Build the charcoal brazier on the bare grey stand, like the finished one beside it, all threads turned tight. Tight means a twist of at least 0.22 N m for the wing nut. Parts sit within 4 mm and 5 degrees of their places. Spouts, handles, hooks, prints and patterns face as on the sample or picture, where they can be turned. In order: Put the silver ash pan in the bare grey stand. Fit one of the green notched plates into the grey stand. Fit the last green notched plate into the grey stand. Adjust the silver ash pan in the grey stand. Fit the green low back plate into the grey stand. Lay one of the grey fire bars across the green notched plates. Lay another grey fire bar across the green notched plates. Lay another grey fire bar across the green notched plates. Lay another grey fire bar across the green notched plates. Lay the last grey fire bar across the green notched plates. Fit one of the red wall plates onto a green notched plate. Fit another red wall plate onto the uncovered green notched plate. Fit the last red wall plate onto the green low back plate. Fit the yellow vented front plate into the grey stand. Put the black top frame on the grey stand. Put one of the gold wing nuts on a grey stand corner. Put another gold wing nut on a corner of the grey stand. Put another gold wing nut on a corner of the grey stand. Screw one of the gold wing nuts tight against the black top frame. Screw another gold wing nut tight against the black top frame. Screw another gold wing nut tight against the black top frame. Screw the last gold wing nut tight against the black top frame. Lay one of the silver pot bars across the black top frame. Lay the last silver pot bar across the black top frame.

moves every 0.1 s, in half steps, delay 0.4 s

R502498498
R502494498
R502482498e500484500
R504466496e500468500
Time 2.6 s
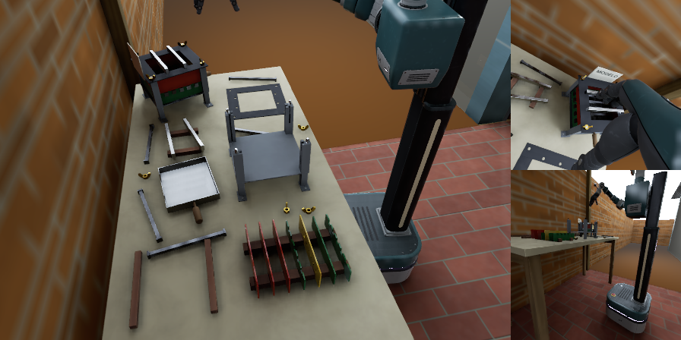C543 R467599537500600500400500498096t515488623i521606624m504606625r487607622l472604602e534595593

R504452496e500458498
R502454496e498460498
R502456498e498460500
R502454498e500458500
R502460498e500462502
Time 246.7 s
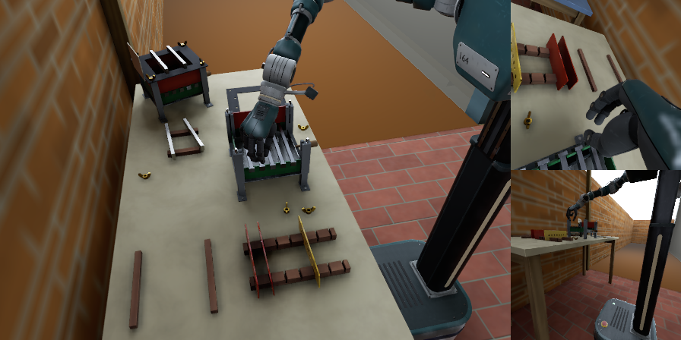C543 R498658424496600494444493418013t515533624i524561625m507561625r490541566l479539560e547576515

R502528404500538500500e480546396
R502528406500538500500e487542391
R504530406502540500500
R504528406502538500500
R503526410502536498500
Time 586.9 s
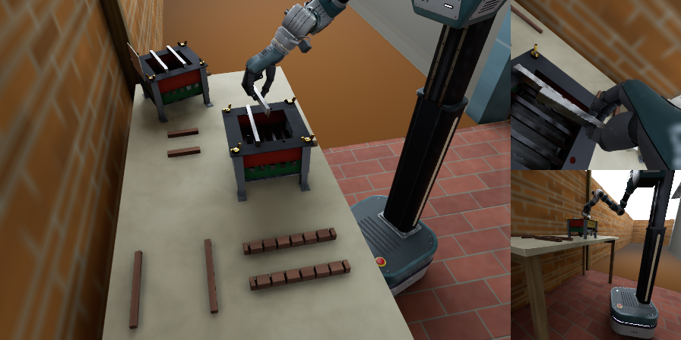C543 R499641473492599494404490475007t515540624i523562625m506563625r490542556l478542551e550620558

hold
hold
hold
R502498496502502498500
R502502494504504496500
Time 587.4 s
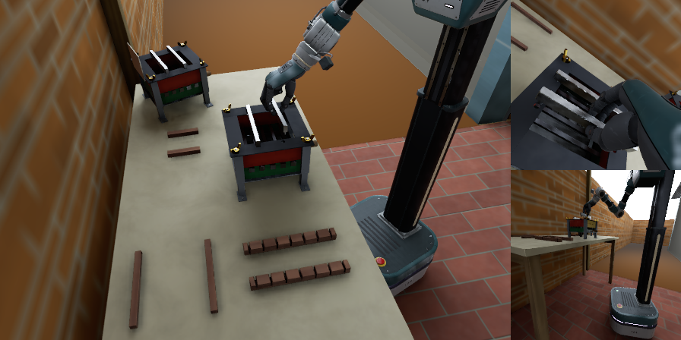C543 R510645460492600494402491482007t515540624i523562625m506563625r490542556l478542551e552627546

R503504492506504496500
R502504494506502496500
R502508496504502498500
R502514498
R502516500
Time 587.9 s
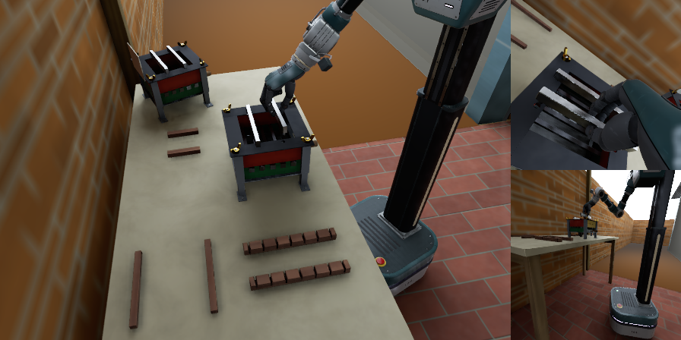C543 R510646460494600496402493483007t515540624i523562625m506563625r490542556l478542551e552627544

R502514500
R504516498
R504514498
R504508500
R502500500
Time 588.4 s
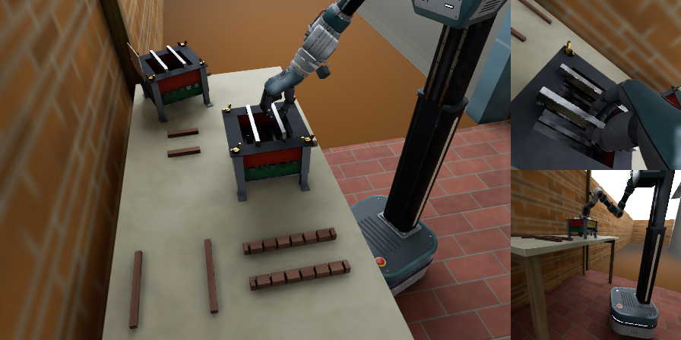C543 R510650460495600499401495485007t515540624i523562625m506563625r490542556l478542551e552628542

hold
hold
R502500498t501508498i499495499m500497499
Rt501500500i500500501m500499500
Rt500499500i500501500m500501500
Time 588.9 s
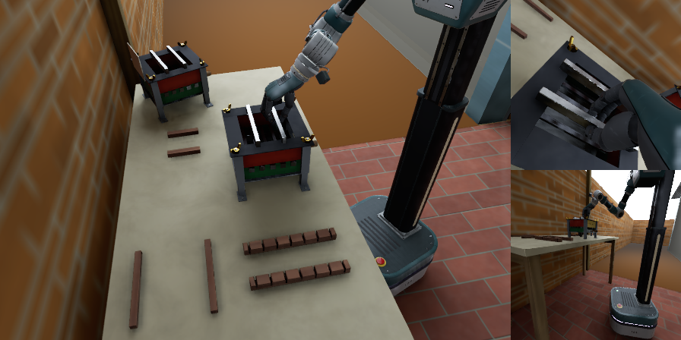C543 R510653460495600499401495484007t515540624i523562625m506562625r490542556l478542551e554629543

Rt500499500i500502500m500502500
Rt500499499i500503499m500503500
Rt500498500i500503500m500503500
Rt500496500
Rt500495500i500501500m500501500r500499501l500499501
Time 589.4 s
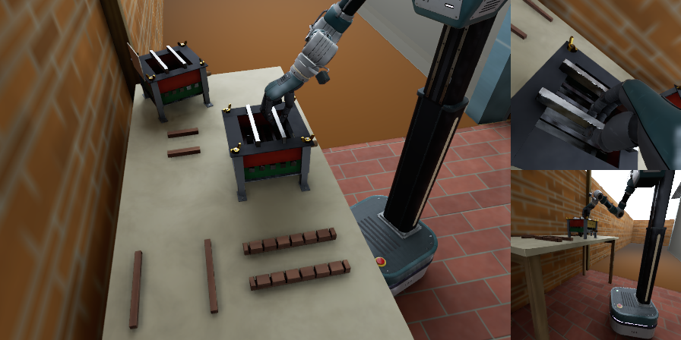C543 R510653459495600499401495484010t515537625i523563626m506563625r490542556l478542551e554629543

Rt500494500i500499500m500499500r501497503l501497503
Rm500498500r500499506l501497504
Rt500497500r500499505l501499505
Rl500500503
Rr500500502l500500502
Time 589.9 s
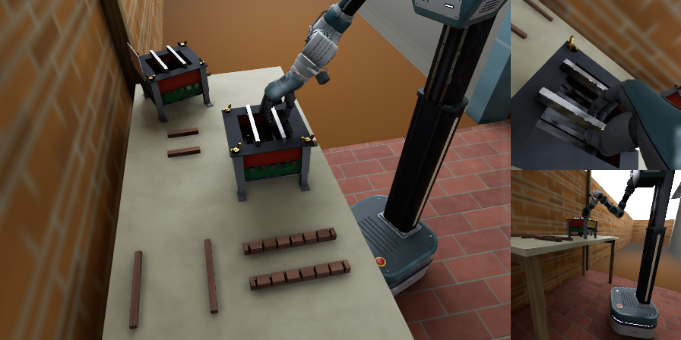C543 R510653459495600499401495484018t515533624i523566625m506566625r490542557l478542551e554629543

Rr500500502l500500502
Rr500500502
R502488500t500494500i500506500m501506501r500500502l501500502
R502470500t500488500i500511500m501511501r500500502
R497454514502500500500t500484500i500516500m500516500
R489448535l500500501
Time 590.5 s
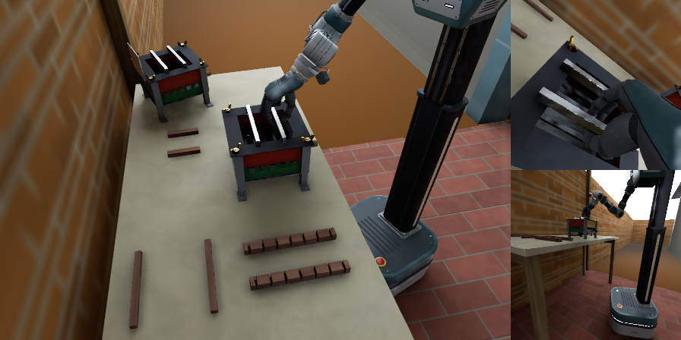C543 R510653459495600499401495484020t515529624i523565626m506565625r490540564l478539558e554629543

R477448560500500498500e478470548
R470452578500500496500m500502500
R465452585
R467454586502500498500
R467456582502500496500
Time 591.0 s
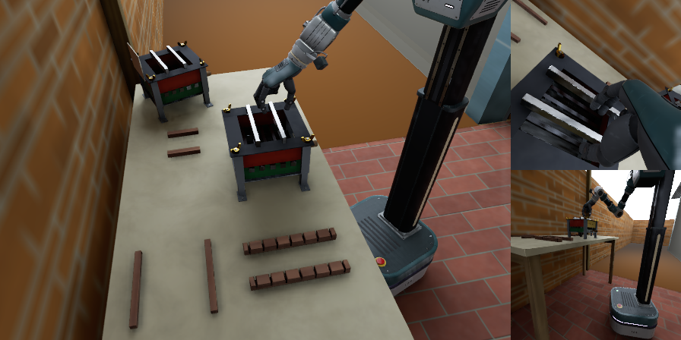C543 R508643464495600499401495484052t514513624i523581626m506581625r490540566l479539559e551627544

R467456580
R472462568500500498500
R482470551
R490482529502500498500e500472530
R497492512e499484516
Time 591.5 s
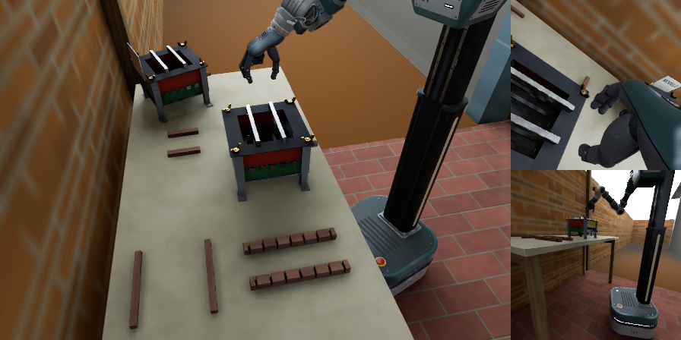C543 R499632485498600500401498485054t514512624i523582626m506582625r490540566l479539560e548616562

hold
hold
hold
hold
hold
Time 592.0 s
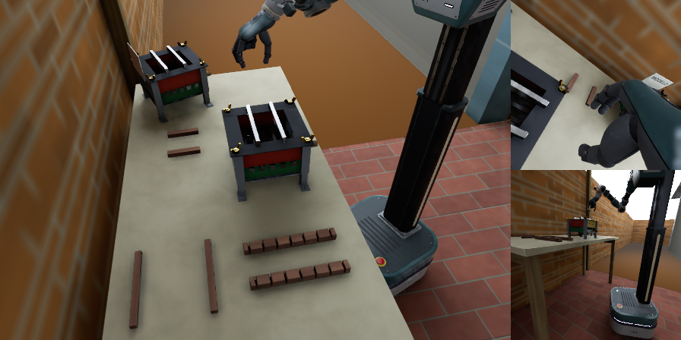C543 R494626497500600501401500484054t514512624i523582626m506582625r490540566l479539560e548608572

R502500498
hold
hold
hold
hold
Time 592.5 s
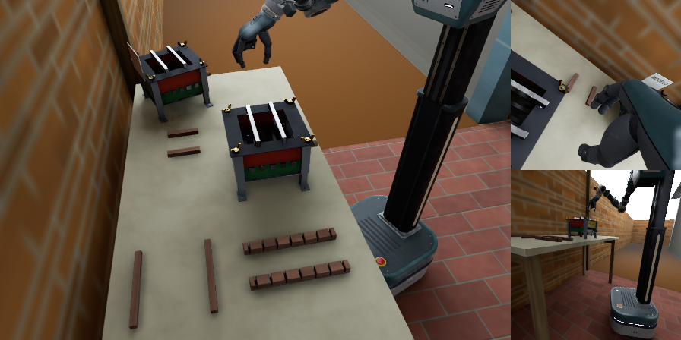C543 R494626497500600501401500484054t514512624i523582626m506582625r490540566l479539560e548608572

hold
hold
hold
hold
hold
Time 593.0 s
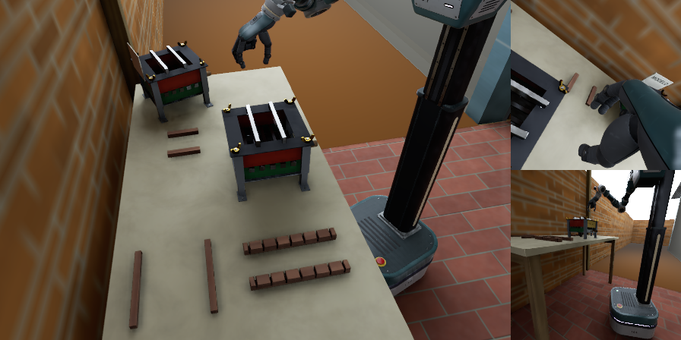C543 R494626497500600501401500484054t514512624i523582626m506582625r490540566l479539560e548608572

done
